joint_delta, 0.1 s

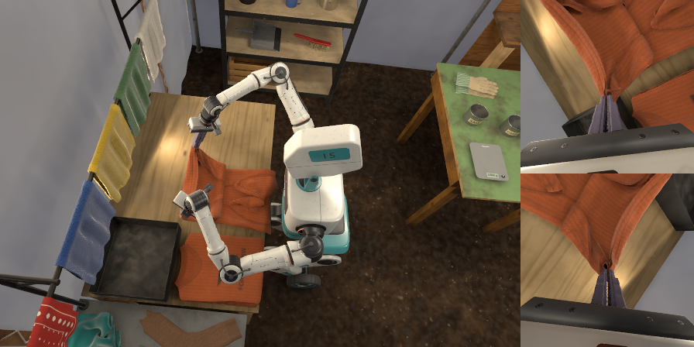R joints -37 140 45 95 -58 62 -76, 548 -224 955, 34 15 -93, 85 38 37, 4. L joints 80 18 -42 89 -117 115 -63, 555 99 953, 32 -17 -93, -83 41 -37, 4. Torso joints 205. Base. Camera 300 593 2304, -3 -46 -89, -100 -4 6

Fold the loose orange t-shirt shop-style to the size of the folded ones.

R499500500500499499501499 L500500499499499500500496 B498500500
